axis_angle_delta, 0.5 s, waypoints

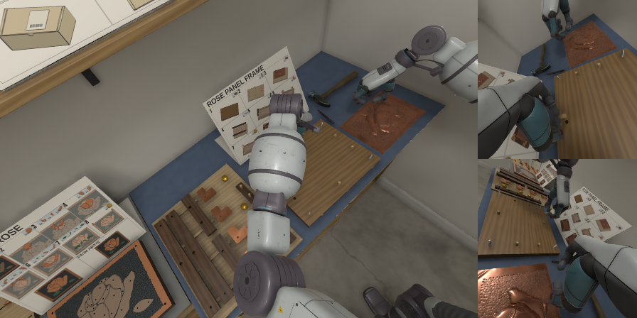R 685 -345 908, 0 0 -100, 52 85 0, 12, tips 25 36 133, 26 81 135, 8 55 93. L 721 -30 891, -4 18 -98, -44 88 18, 0, tips 25 -44 133, 28 -67 136, 9 -56 79. Base. Camera 341 328 1607, 52 -16 -84, -52 -84 -16

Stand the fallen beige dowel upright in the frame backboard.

right position: 0.0 0.0 0.0; gripper: 1.2; thumb: 0.0 0.0 0.0; index: 0.0 0.0 0.0; middle: 0.1 0.0 0.0
left position: 0.2 -0.5 -0.1; rotation: -0.20 -0.29 -0.93 37.8; gripper: 0.0; thumb: 0.0 -0.3 -0.1; index: 0.0 0.3 -0.2; middle: 0.0 0.0 0.0
base: 0.0 0.0 0.0
